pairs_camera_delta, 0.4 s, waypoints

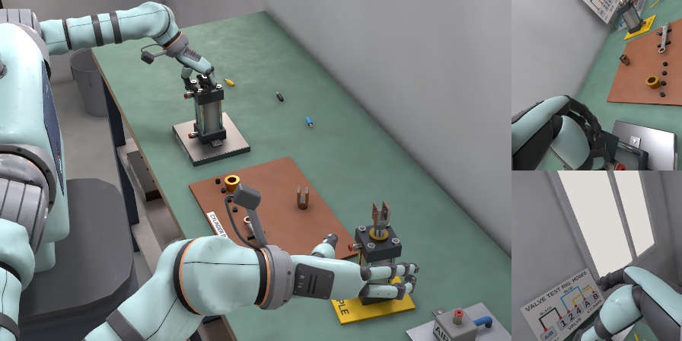R 127 96 798, 57 -16 80, 80 32 -50, 81, tips 13 -10 103, 18 89 104, 3 90 105. L -129 -182 1684, 3 78 62, -98 -10 17, 3, tips 12 -27 91, 17 -48 92, 6 -37 59. Base. Camera 1066, -3 -78 -62

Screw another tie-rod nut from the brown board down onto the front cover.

R: position x=+0 y=-1 z=+1 rotation rx=-0.1 ry=+0.1 rz=+0.0 | L: position x=+0 y=+0 z=+2 rotation rx=+0.3 ry=+0.1 rz=+0.3 grip=-3 thumb thumb_x=-3 thumb_y=-5 thumb_z=-3 index index_x=+4 index_y=+5 index_z=-2 middle middle_x=+0 middle_y=+0 middle_z=-1 | base forward=+0 left=+0 turn_left=+0.0
